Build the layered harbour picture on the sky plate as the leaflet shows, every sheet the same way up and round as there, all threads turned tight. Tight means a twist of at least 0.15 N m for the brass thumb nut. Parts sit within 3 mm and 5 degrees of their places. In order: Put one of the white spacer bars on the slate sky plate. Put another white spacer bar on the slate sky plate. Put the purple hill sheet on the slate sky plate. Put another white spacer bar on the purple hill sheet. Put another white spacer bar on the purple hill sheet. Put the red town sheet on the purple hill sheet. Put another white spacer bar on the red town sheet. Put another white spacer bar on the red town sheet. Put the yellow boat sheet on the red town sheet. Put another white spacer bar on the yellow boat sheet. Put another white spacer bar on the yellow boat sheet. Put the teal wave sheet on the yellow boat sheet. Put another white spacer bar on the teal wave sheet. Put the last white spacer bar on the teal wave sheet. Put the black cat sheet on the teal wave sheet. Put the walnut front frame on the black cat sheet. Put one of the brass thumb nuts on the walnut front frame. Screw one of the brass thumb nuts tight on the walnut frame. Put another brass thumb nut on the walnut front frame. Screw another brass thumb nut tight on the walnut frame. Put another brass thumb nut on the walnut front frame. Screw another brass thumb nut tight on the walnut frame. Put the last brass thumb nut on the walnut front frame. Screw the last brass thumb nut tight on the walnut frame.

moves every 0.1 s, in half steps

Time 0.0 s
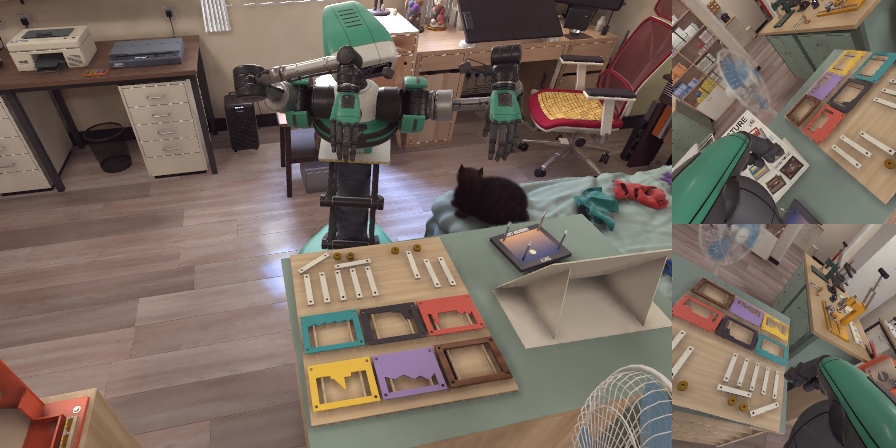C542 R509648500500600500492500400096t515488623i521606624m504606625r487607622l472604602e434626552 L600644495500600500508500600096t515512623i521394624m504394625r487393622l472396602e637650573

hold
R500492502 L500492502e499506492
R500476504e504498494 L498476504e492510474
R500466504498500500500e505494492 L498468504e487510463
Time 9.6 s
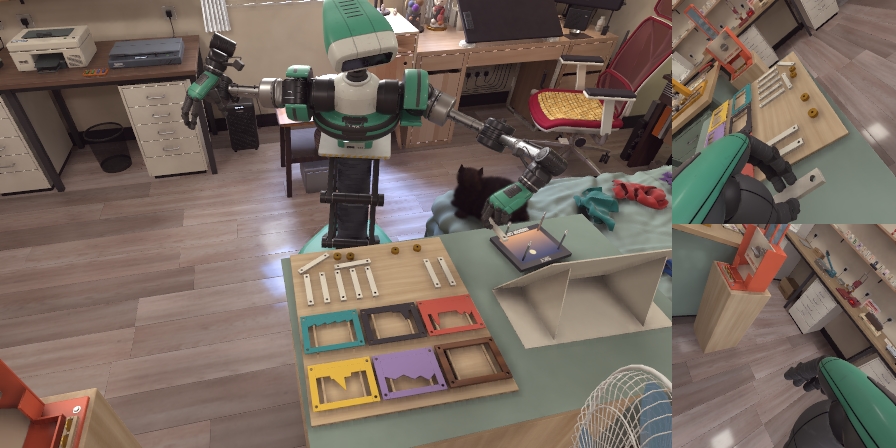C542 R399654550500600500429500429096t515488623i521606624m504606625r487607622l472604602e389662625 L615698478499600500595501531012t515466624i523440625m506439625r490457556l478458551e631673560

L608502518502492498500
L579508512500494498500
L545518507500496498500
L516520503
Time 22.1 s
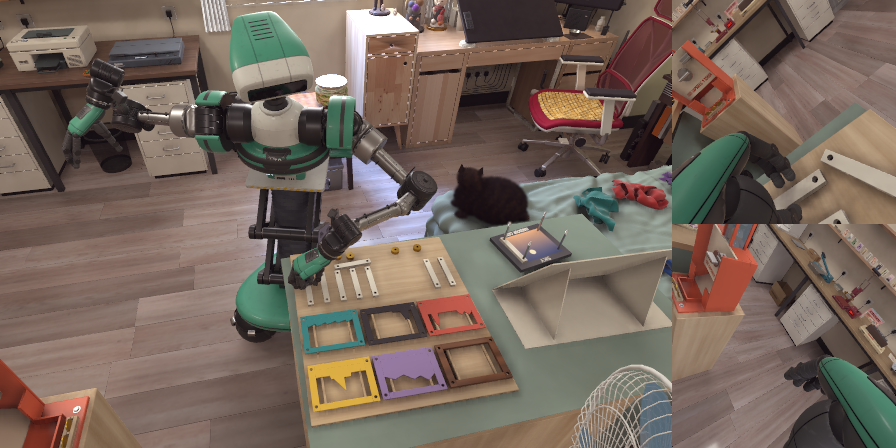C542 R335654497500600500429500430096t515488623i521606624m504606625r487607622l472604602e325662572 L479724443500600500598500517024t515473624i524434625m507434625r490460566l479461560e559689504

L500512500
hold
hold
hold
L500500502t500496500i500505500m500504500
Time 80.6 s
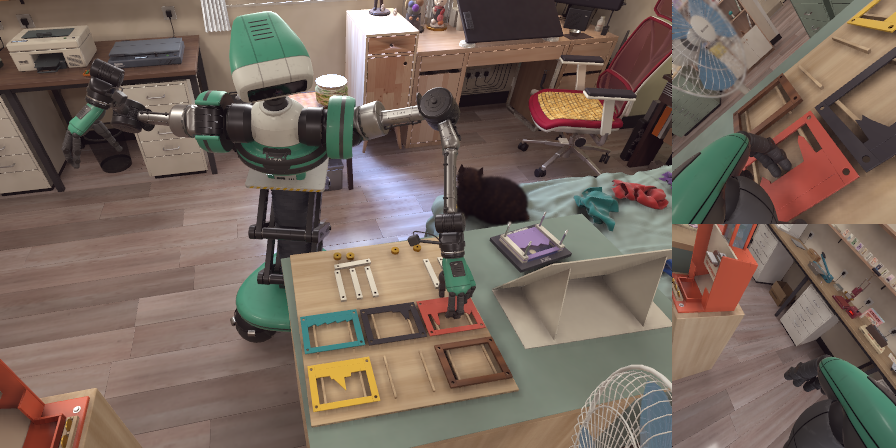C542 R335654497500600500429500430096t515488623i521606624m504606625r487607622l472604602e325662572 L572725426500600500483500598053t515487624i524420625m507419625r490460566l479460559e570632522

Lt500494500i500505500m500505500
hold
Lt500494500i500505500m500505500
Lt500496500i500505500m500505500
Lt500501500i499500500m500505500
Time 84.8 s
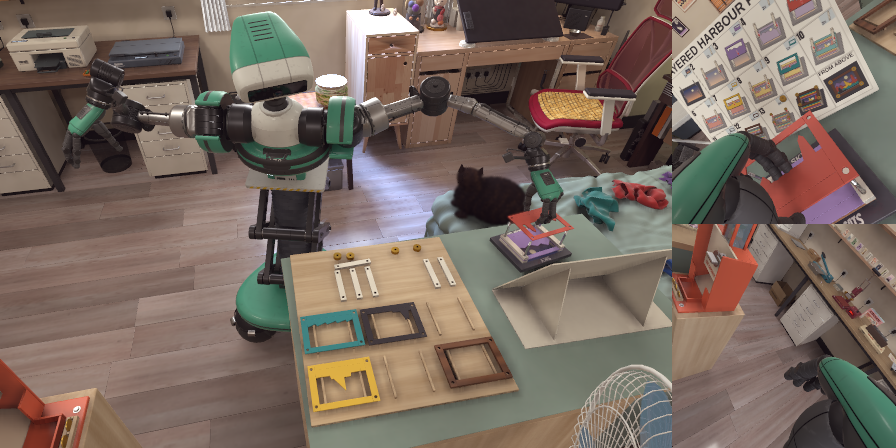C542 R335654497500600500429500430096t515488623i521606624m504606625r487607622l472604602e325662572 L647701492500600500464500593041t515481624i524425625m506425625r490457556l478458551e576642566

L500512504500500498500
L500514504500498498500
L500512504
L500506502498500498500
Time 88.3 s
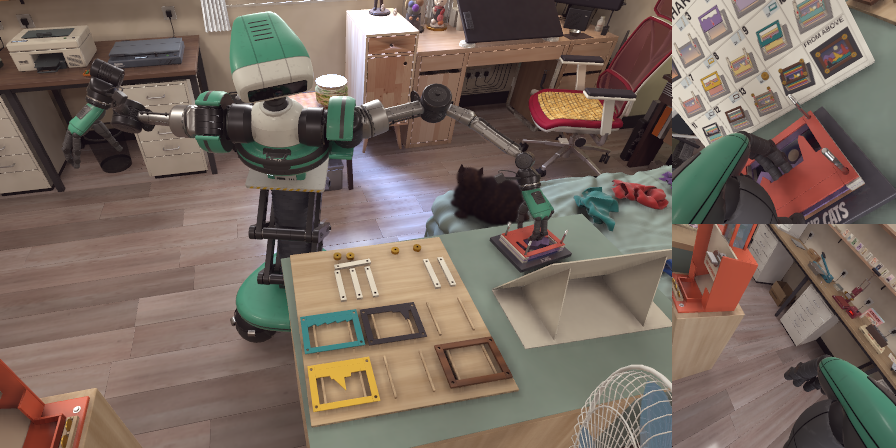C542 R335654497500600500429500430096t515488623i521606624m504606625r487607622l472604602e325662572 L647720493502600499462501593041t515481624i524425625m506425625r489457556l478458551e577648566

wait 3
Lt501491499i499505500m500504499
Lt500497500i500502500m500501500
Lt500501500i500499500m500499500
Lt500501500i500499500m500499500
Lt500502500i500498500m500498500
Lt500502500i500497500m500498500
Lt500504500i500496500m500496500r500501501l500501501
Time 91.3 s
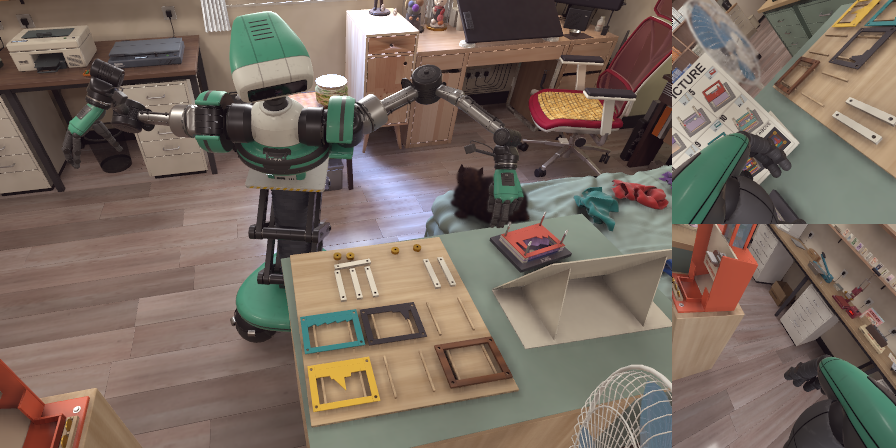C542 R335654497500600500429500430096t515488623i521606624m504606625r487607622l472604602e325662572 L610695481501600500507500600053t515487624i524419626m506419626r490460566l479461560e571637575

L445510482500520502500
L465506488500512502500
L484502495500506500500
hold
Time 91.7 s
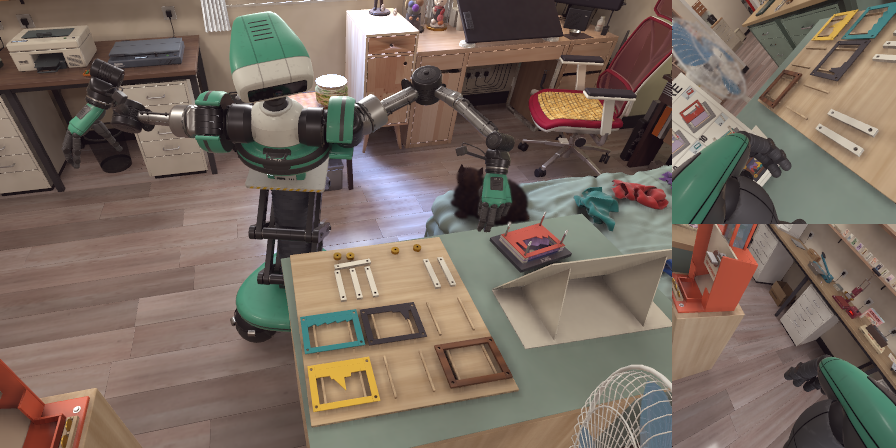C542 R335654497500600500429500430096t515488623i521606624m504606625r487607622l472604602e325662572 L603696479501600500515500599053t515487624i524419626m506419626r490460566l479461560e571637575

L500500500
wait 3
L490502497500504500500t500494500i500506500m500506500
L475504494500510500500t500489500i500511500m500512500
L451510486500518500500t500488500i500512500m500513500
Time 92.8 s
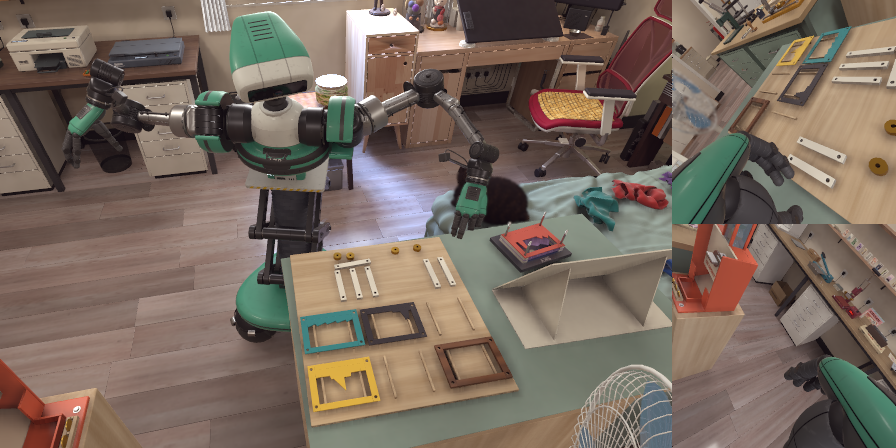C542 R335654497500600500429500430096t515488623i521606624m504606625r487607622l472604602e325662572 L583700473500600501539499592025t515473624i524433625m506432625r490460565l479461559e573640573

L383522464498540500500t500495499i500503499m500503499r500499500
L383522466498540500500t502480494i499510497m499509496r500500497l500500498
L385522466500540500500t500499500i500501500m500501500r499500500l499500500
L385522466500540500500t500495499i500503500m500503500r500500499l500500499
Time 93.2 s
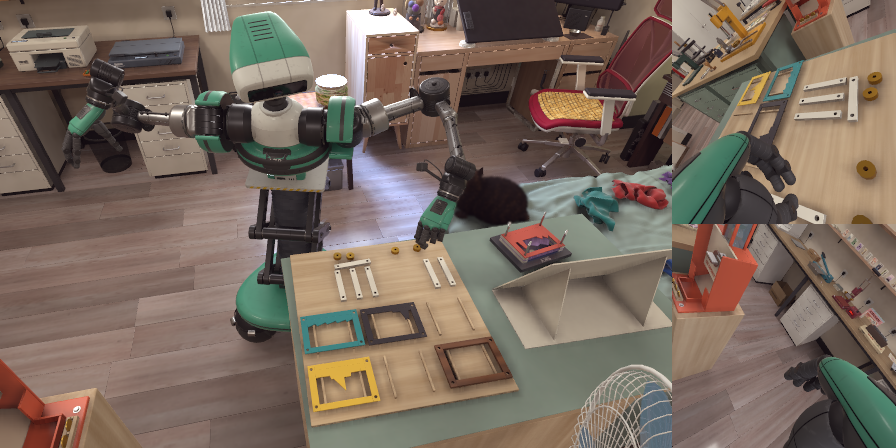C542 R335654497500600500429500430096t515488623i521606624m504606625r487607622l472604602e325662572 L559705465501600500564499577008t516462621i523440624m506439623r490460564l479461559e576643564

L385522464500540502500t499511503i501494501m501495502r500500502l500500501
L385522464500540502500i500496501
L385524464500540500500m500496501r500500501
L385524466498540500500
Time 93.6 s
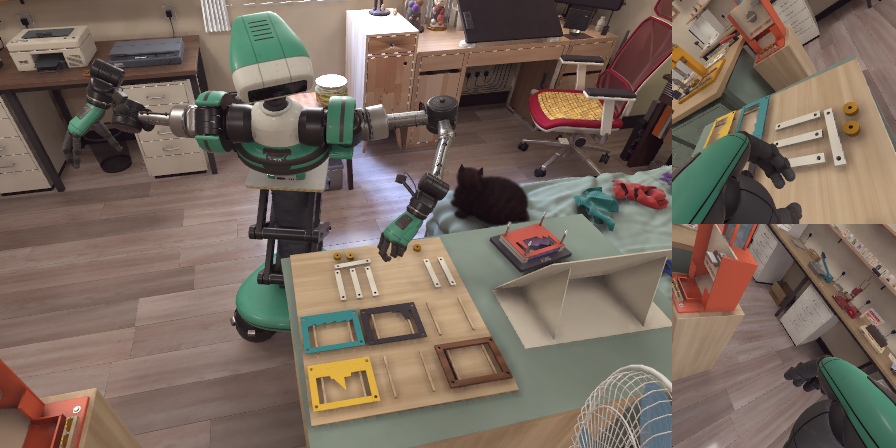C542 R335654497500600500429500430096t515488623i521606624m504606625r487607622l472604602e325662572 L535710458501600501583499555023t515472624i523434625m507434625r490460566l479461560e580652547

L385522466498540502500
L387520466498540502500
L391522466500538500500
L406522471500532500500
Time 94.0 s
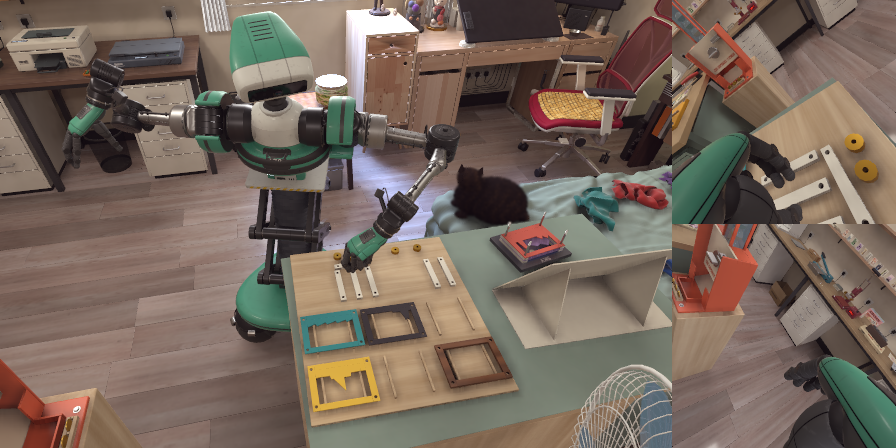C542 R335654497500600500429500430096t515488623i521606624m504606625r487607622l472604602e325662572 L512715450500600501596500529024t515473624i523434626m506434625r490460566l479461560e577665526

L426524479498526500500
L457524489498516500500
L482524495
hold
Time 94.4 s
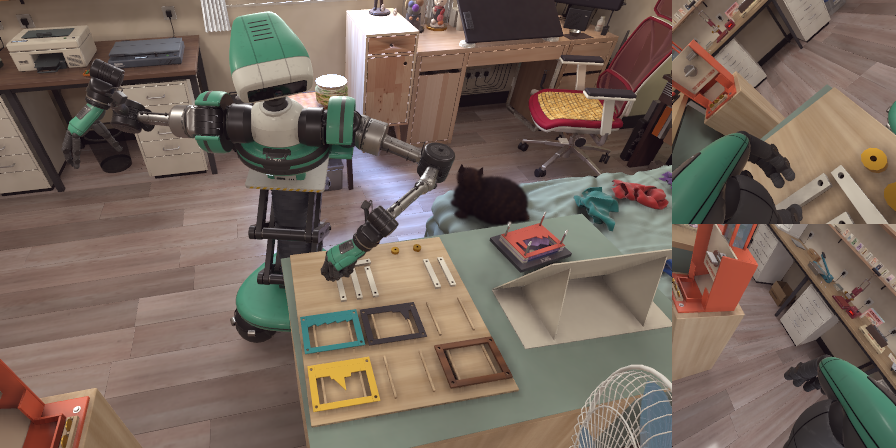C542 R334654497500600500429500430096t515488623i521606624m504606625r487607622l472604602e325662572 L501720447500600500599500517024t515473624i523434626m506433625r490460566l479461560e572672516

L500506500
hold
hold
L502504500
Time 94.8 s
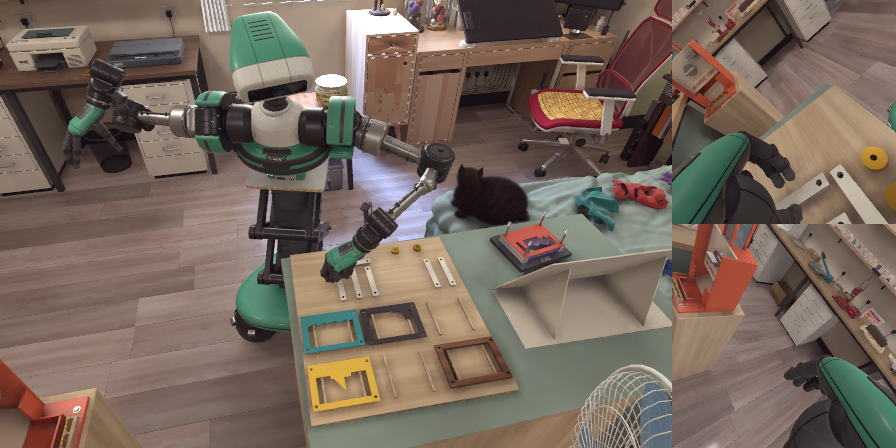C542 R335654497500600500429500430096t515488623i521606624m504606625r487607622l472604602e325662572 L501721447500600500598500517024t515473624i523434626m506433625r490460566l479461560e572672516

L502510500
L500516500
L500516500
L500516500
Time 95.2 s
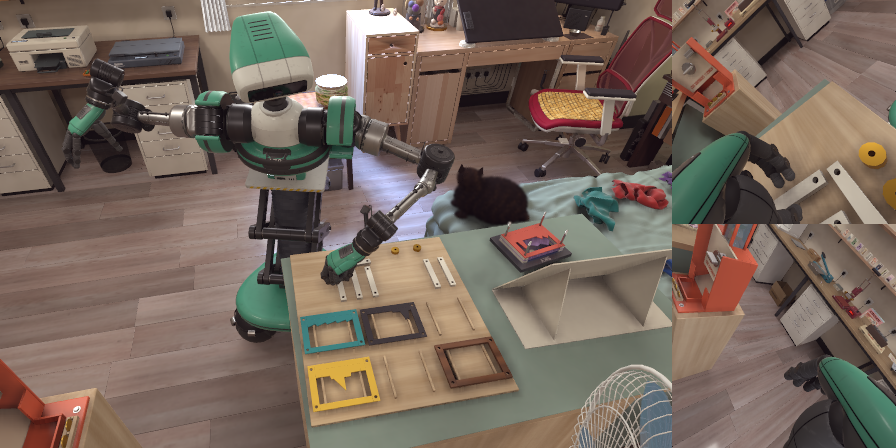C542 R335654497500600500429500430096t515488623i521606624m504606625r487607622l472604602e325662572 L501724447500600500598500517024t515473624i523434626m506433625r490460566l479461560e572673516

L500512500
L500508502
hold
hold
Lt500495500i500506500m500505500
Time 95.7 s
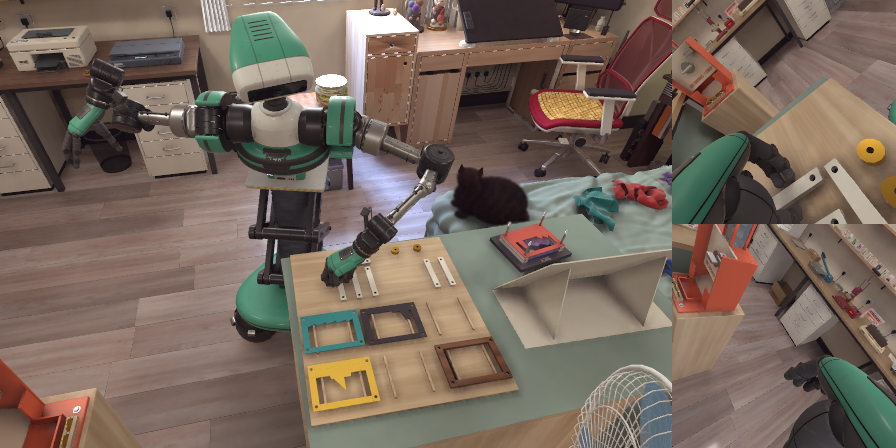C542 R335654497500600500429500430096t515488623i521606624m504606625r487607622l472604602e325662572 L501726447500600500598500517024t515473624i523434626m506433625r490460566l479461560e572674516

hold
L500502500i500506500m500505500
Lt500496500i500505499m500505500
hold
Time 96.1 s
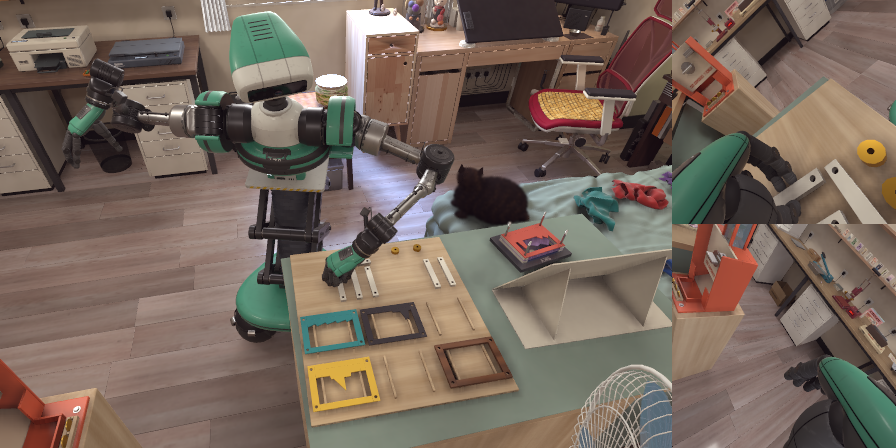C542 R334654497500600500429500430096t515488623i521606624m504606625r487607622l472604602e325662572 L501726447500600500598500517015t515469624i523439626m506439625r490460566l479461560e572674516

Lt500499499m500501499
Lt500495498i499504499m500502498r500500498l500500499
Lt501490497i499506498m500504498r500500497l501500497
Lr500500497
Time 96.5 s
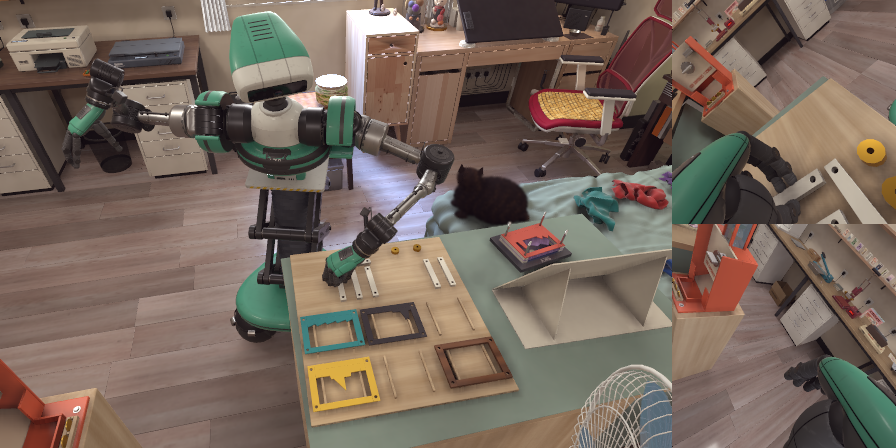C542 R334654497500600500429500430096t515488623i521606624m504606625r487607622l472604602e325662572 L501726447500600500598500517012t515468624i524440626m506440625r490460564l479461558e572674516

Li499506498r500500497l501499497
Lt501490497m499505498r500500497l501500497
Lr500500497l500500498
Lr500500497l500500498
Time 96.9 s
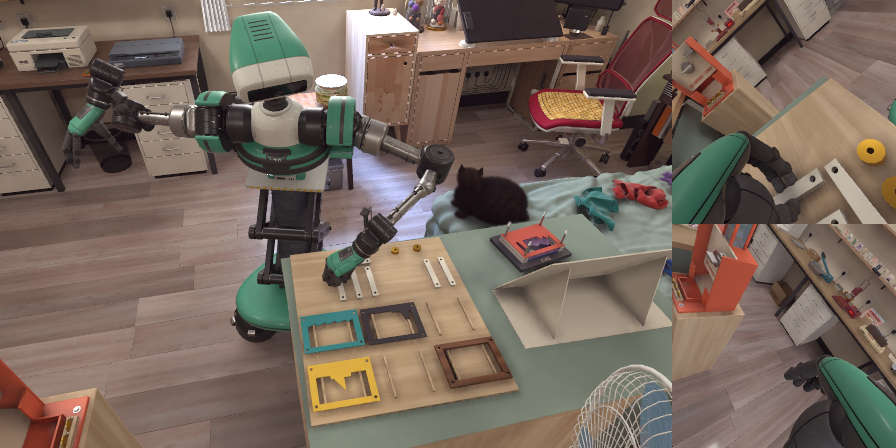C542 R335654497500600500429500430096t515488623i521606624m504606625r487607622l472604602e325662572 L501726447500600500598500517012t515467624i523441625m506440625r490460561l479461555e572674516

L502494500
L502482500r500499497l500499498
L508458501500496500500
L520430503500488500500
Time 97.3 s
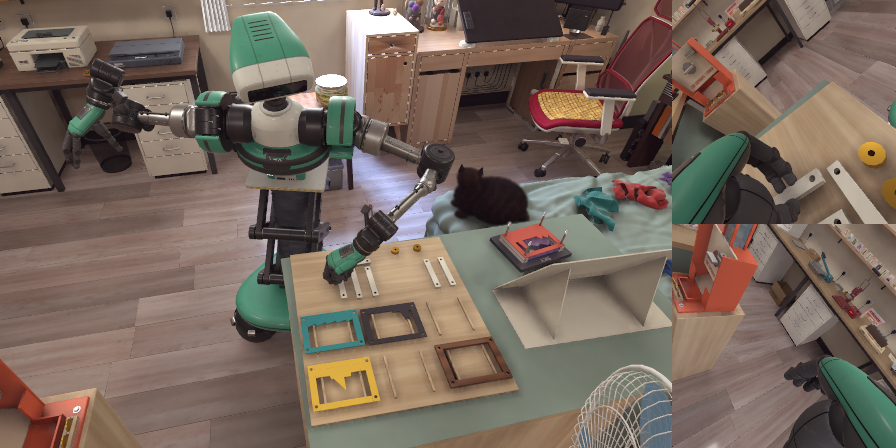C542 R335654497500600500429500430096t515488623i521606624m504606625r487607622l472604602e325662572 L502722447500600500598500518012t515467624i523441625m506440625r491460558l479460553e573672517

L548420503500470500500r499499499l500499499
L583430504500448500500
L609446506500432500500
L623458507500426500500r500498499l500499499
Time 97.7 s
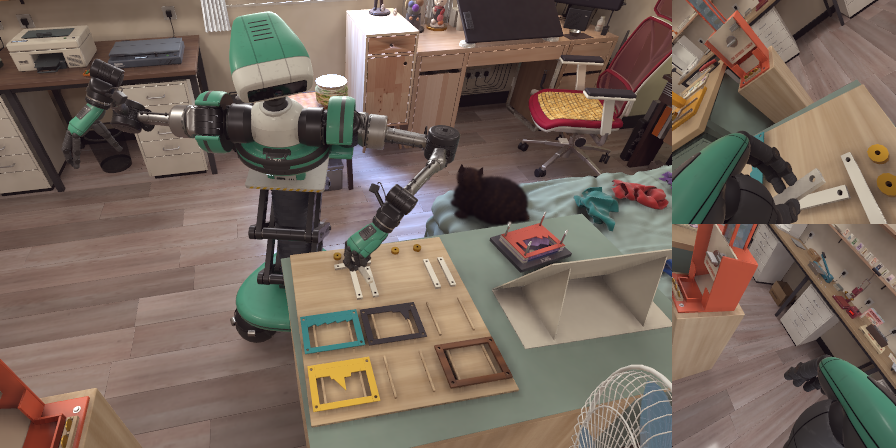C542 R335654497500600500429500430096t515488623i521606624m504606625r487607622l472604602e325662572 L517707448500600500587500550012t515467624i523441625m506440625r490459557l478459552e578661531

L627468507502422500500
L627470505502422500500e502446590
L627472505500422500500e496456579
L629470505500420500500
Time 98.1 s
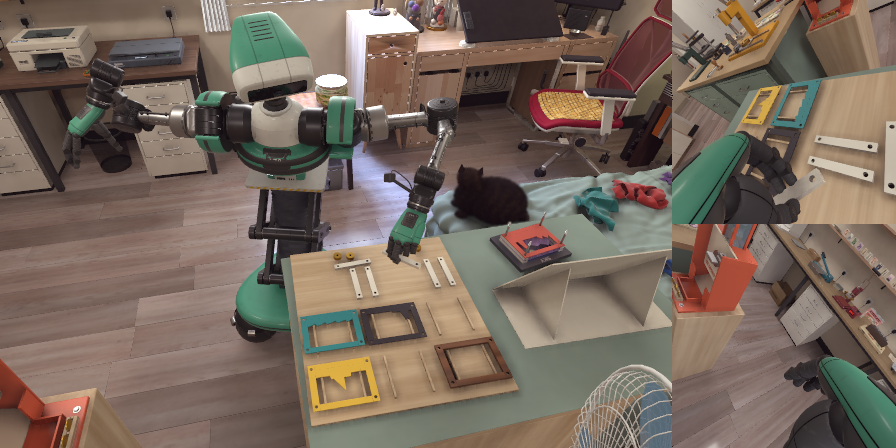C542 R334654497500600500429500430096t515488623i521606624m504606625r487607622l472604602e325662572 L543701449500600500547500588012t515467624i523441625m506440625r490457556l478458551e579649550

L629472509500418500500
L627476513502418500500
L628478519502414498500
L628482523502410498500
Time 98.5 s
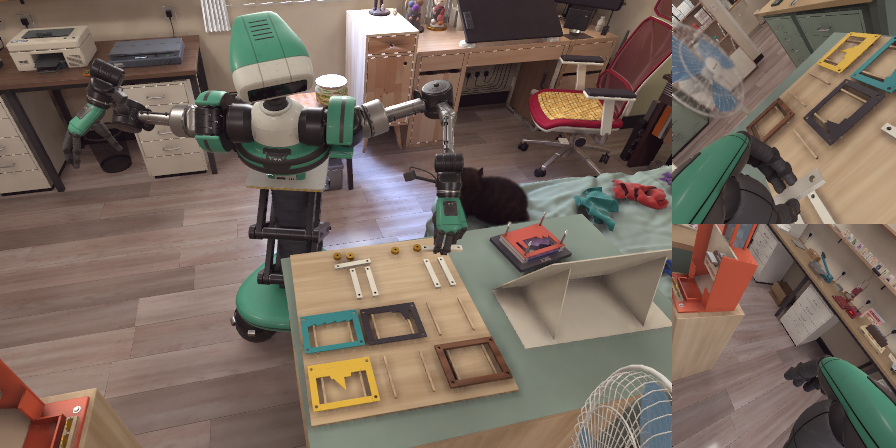C542 R335654497500600500429500430096t515488623i521606624m504606625r487607622l472604602e325662572 L570695452499600500489500599012t515467624i523441625m506440625r490457556l478458551e577641560

L626486529500408498500
L623488533500406498500e492480505
L619492538502406498500
L617498540502406500500
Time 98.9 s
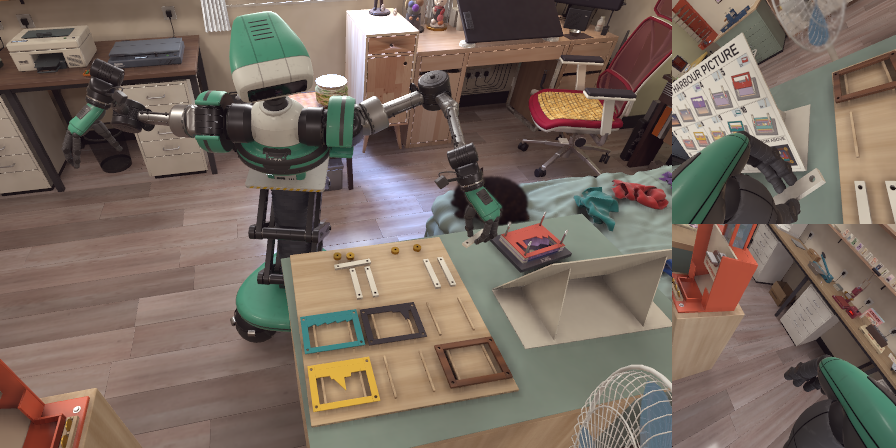C542 R335654497500600500429500430096t515488623i521606624m504606625r487607622l472604602e325662572 L596692459499600499430500571012t515467624i523441625m506440625r490457556l478458551e575636562

L615500544502404500500
L612502546504404498500
L608504546504406498500
L605504545502410500500
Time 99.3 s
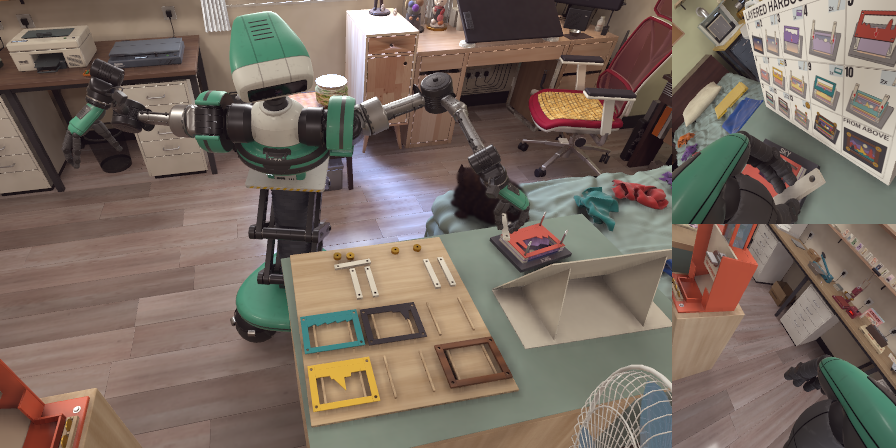C542 R335654497500600500429500430096t515488623i521606624m504606625r487607622l472604602e325662572 L619692469500600499401500511012t515467624i523441625m506440625r490457556l478458551e576636555

L591512540502420500500
L568530531504438500500
L543540519504460500500
L519540509502482500500
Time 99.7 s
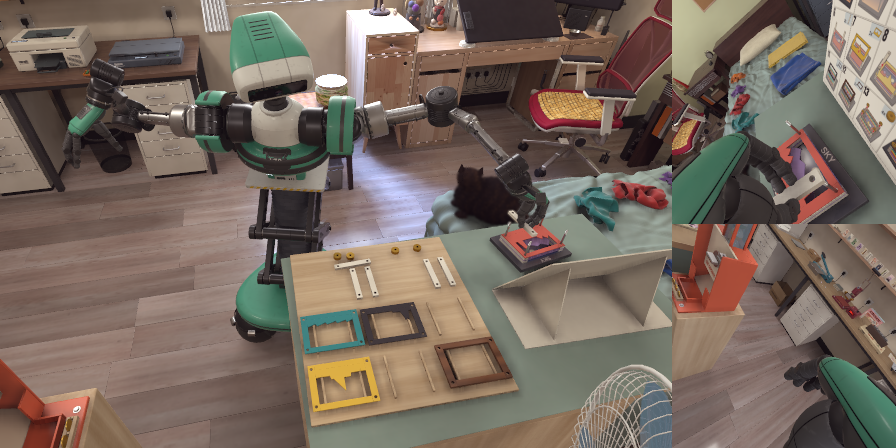C542 R335654497500600500429500430096t515488623i521606624m504606625r487607622l472604602e325662572 L634695475500600499405500468012t515467624i523441625m506440625r490457556l478458551e578643546

L504528502
hold
hold
hold
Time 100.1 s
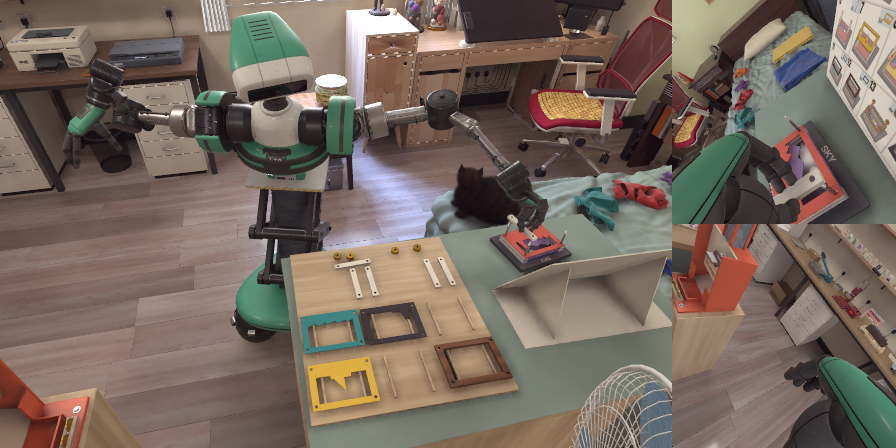C542 R335654497500600500429500430096t515488623i521606624m504606625r487607622l472604602e325662572 L635700476500600500407500464012t515467624i523441625m506440625r490457556l478458551e578644546

hold
hold
L500504502
L500508502502500500500
L500510502
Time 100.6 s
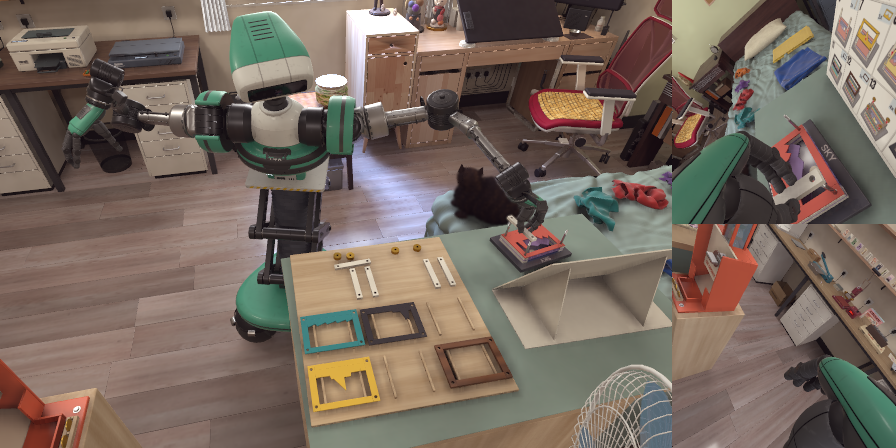C542 R335654497500600500429500430096t515488623i521606624m504606625r487607622l472604602e325662572 L635701476500600501407500464012t515467624i523441625m506440625r490457556l478458551e579644545

L500510500
hold
L500502502
L500500502
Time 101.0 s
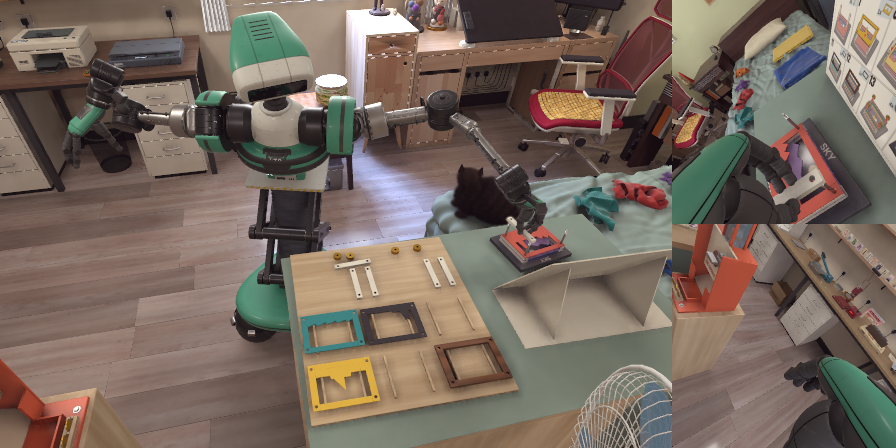C542 R335654497500600500429500430096t515488623i521606624m504606625r487607622l472604602e325662572 L635702476500600501407500464012t515467624i523441625m506440625r490457556l478458551e579644545

hold
hold
L500504500
L500510500
L500512502
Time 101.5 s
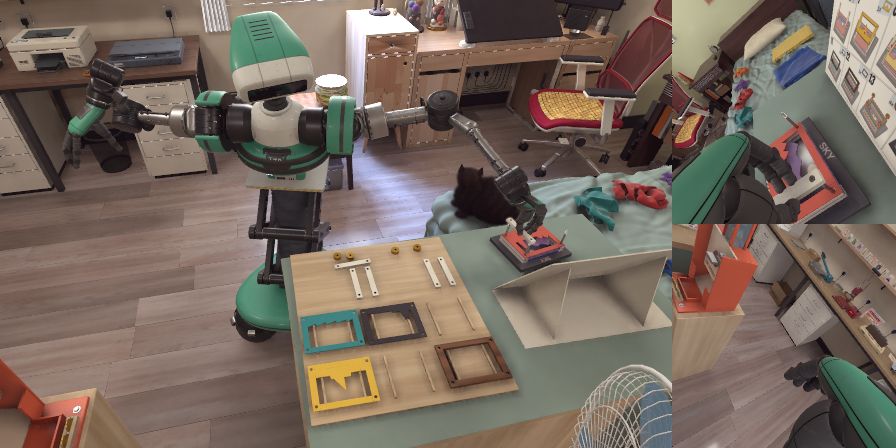C542 R335654497500600500429500430096t515488623i521606624m504606625r487607622l472604602e325662572 L635703476500600501407500464012t515467624i523441625m506440625r490457556l478458551e579644545

L500512502
L500506500500498500500
L500502500
Lt500490497m500505498
hold
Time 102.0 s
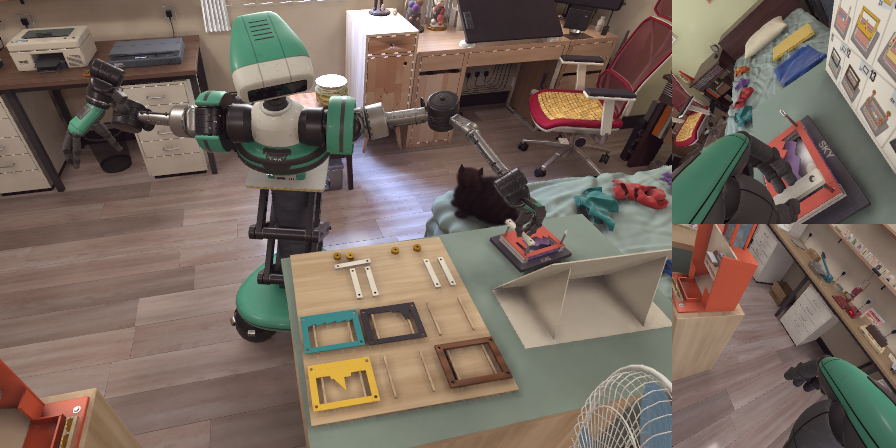C542 R335654497500600500429500430096t515488623i521606624m504606625r487607622l472604602e325662572 L635705476500600501407500463012t515467624i523441625m506440625r490457556l478458551e579645545

hold
L500500500
L500506500
L500522500500500498500
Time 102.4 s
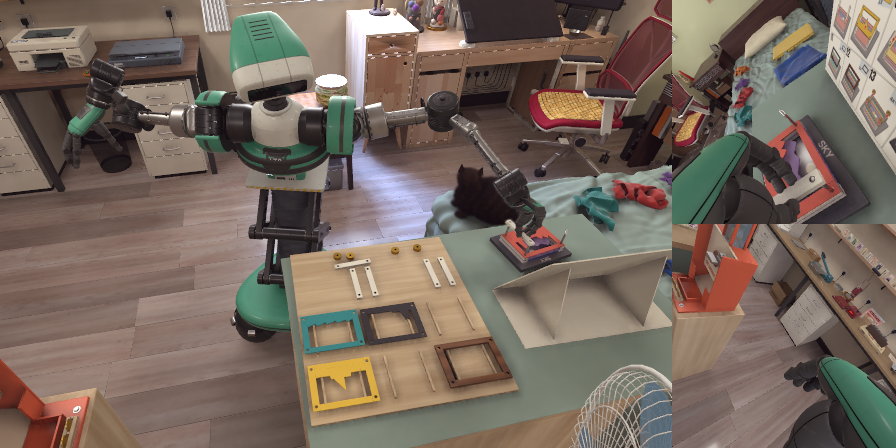C542 R335654497500600500429500430096t515488623i521606624m504606625r487607622l472604602e325662572 L635705476500600501407500463012t515467624i523441625m506440625r490457556l478458551e579645545

L500540500
L500550500
L500556500
L502540500t501494498i500503499
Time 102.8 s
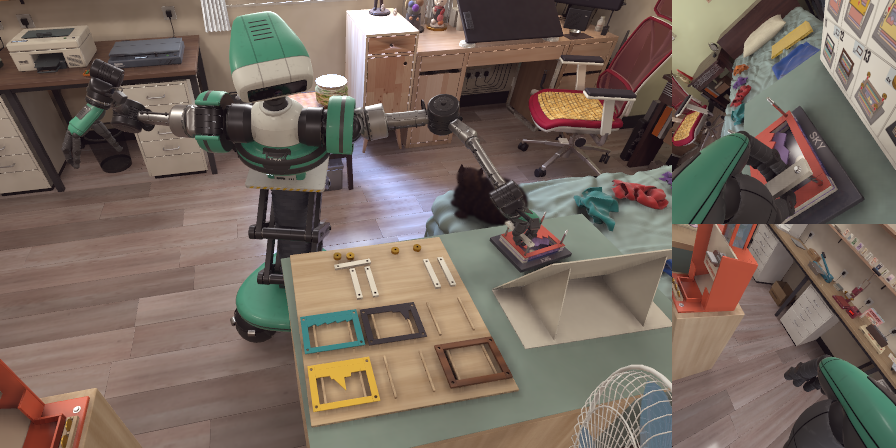C542 R335654497500600500429500430096t515488623i521606624m504606625r487607622l472604602e325662572 L635716476501600501407501463000t515458621i523446624m506445623r490457556l478458551e579647543

L500520500t501498500
L498506500i500502500
Lm500501500
Lt500498500i500502500
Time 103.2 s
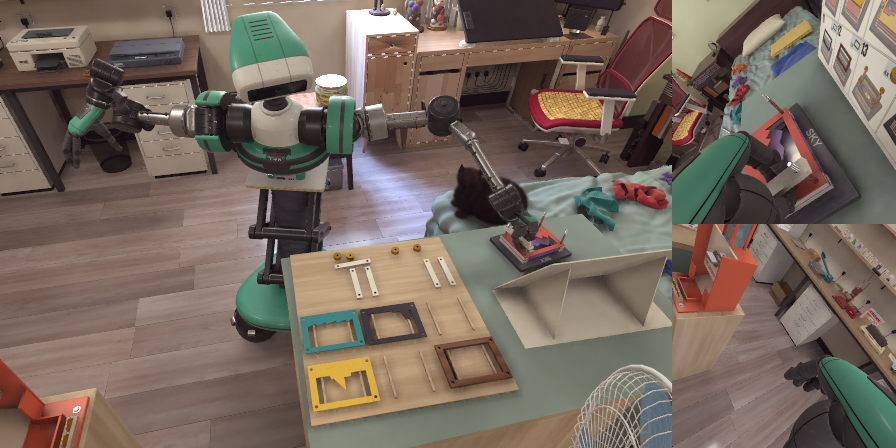C542 R334654497500600500429500430096t515488623i521606624m504606625r487607622l472604602e325662572 L635717476501600501407501463000t516458622i523447624m506446623r490457556l478458551e579648543

Lt499506502i501495501m500496502r500503510l501503509
Lt499507502
Lt500506502i501493502
Lt500505501i500493501m501496501l500500502
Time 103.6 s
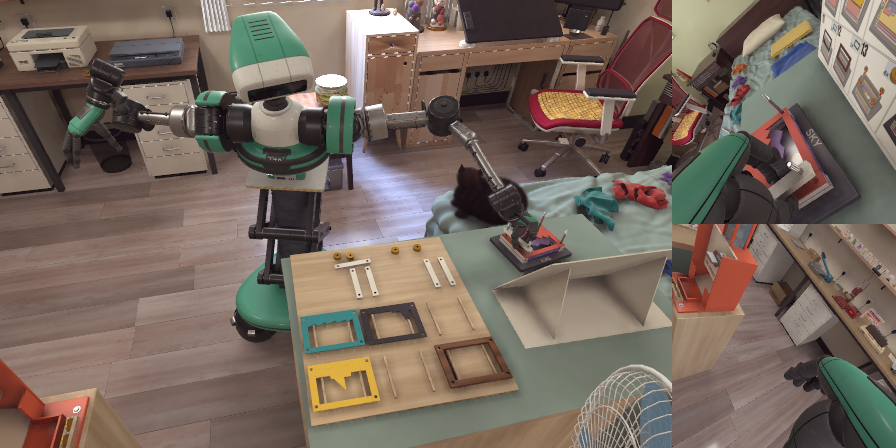C542 R335654497500600500429500430096t515488623i521606624m504606625r487607622l472604602e325662572 L635717476501600501407501463006t515464624i524442625m506442625r490460565l479461559e579648543

Lt500509501i500491501m501490501
Li500493500
L500498500i500496500m500495500
hold
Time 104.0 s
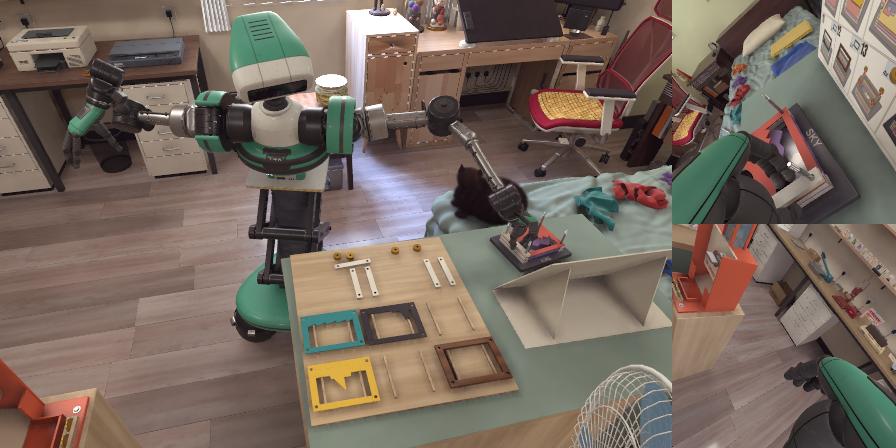C542 R335654497500600500429500430096t515488623i521606624m504606625r487607622l472604602e325662572 L635717476501600501407501463023t515472625i524434625m507434625r490460566l479461560e579648543

hold
hold
hold
Li500499500
L500498500
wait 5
L500498500
L500494500
L500484502
